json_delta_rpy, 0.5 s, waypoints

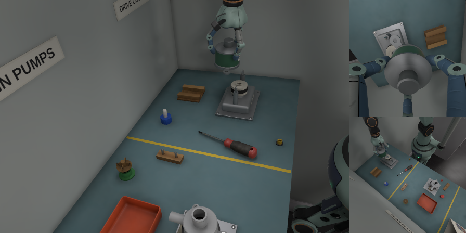R 421 -187 1088, 8 -4 -100, 68 -73 8, 74, tips 0 -45 146, 40 23 146, -38 21 146. Base. Camera 241 622 1473, 36 -70 -62, -92 -37 -11

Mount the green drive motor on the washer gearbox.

{"arm": {"position": {"x": -38.8, "y": 3.5, "z": -17.6}, "rotation": {"roll": 2.4, "pitch": 5.2, "yaw": -12.7}, "grip": 0.41, "thumb": {"thumb_x": 0.0, "thumb_y": 28.1, "thumb_z": -8.0}, "index": {"index_x": -37.0, "index_y": -21.3, "index_z": -15.0}, "middle": {"middle_x": 34.6, "middle_y": -18.2, "middle_z": -14.1}}, "base": {"forward": -0.1, "left": 0.2, "turn_left": 0.0}}
